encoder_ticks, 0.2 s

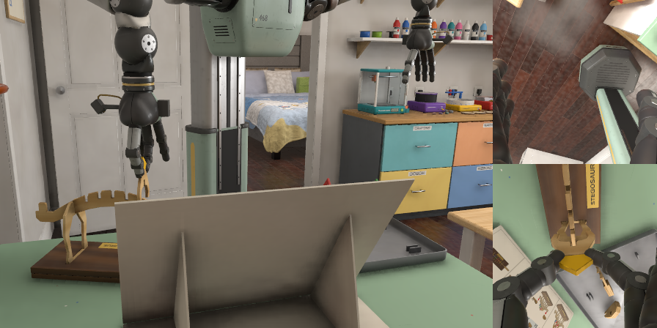R joints 88 104 -105 110 -75 -5 -33, 285 -575 220, 0 1 -100, -62 79 1, 18, tips 0 -19 144, 23 87 141, 0 17 146, -23 87 141. L joints 133 64 -130 123 -80 14 -126, 423 349 371, 0 0 -100, 0 -100 0, 126, tips 0 76 145, 23 -74 147, 0 -74 147, -23 -74 147. Torso joints 840. Base. Camera 1003 -1040 439, -67 70 -25, 72 69 1
3054,3236,858,3297,1199,1994,1668,18,0,-19,144,23,87,141,0,17,146,-23,87,141,3558,2779,573,3452,1133,2211,616,126,0,76,145,23,-74,147,0,-74,147,-23,-74,147,840,0,0,2048

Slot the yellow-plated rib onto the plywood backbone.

3036,3238,852,3282,1224,1993,1649,3,0,-4,138,23,87,141,0,-7,135,-23,87,141,3558,2778,573,3452,1133,2211,616,126,0,76,145,23,-74,147,0,-74,147,-23,-74,147,840,0,0,2048
